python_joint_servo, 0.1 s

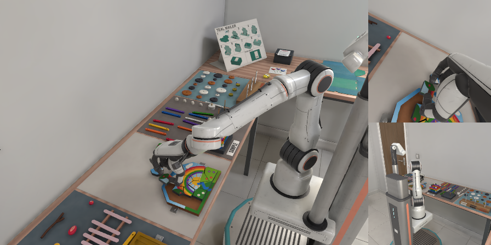R joints -54 1 108 -62 68 70, 477 363 42, 7 5 -100, 97 -25 5, 18, tips 24 39 155, 25 93 157, 9 63 90, -14 60 80, -31 59 73. Torso joints 255. Camera 87 960 787, 38 -73 -57, -89 -46 -1
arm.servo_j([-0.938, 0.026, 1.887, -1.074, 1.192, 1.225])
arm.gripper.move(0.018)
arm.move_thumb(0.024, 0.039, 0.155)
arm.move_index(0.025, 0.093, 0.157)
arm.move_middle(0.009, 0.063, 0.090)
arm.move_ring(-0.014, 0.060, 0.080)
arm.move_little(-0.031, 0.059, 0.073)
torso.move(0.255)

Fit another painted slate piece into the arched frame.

arm.servo_j([-1.012, -0.041, 1.953, -1.027, 1.139, 1.169])
arm.gripper.move(0.003)
arm.move_thumb(0.025, 0.050, 0.150)
arm.move_index(0.026, 0.084, 0.153)
arm.move_ring(-0.015, 0.061, 0.080)
arm.move_little(-0.030, 0.059, 0.073)
